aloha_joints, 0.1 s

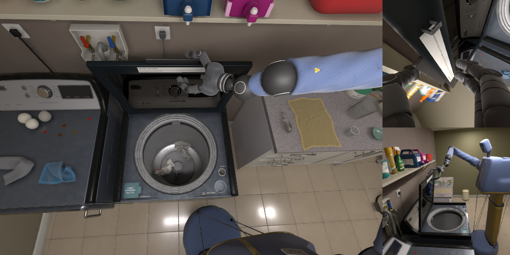R joints 123 24 -110 118 -32 -28 3, 799 186 1509, 67 59 -45, -70 30 -65, 73, tips 0 -64 176, 15 31 178, -15 31 178. Torso joints 934. Camera 333 260 2060, 39 -10 -92, -14 -99 5
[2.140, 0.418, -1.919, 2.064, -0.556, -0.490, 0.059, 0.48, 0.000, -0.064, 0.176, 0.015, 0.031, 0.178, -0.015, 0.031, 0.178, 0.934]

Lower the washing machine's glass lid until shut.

[2.195, 0.377, -1.909, 2.085, -0.649, -0.334, 0.103, 0.42, 0.000, -0.059, 0.176, 0.015, 0.026, 0.178, -0.015, 0.026, 0.178, 0.934]
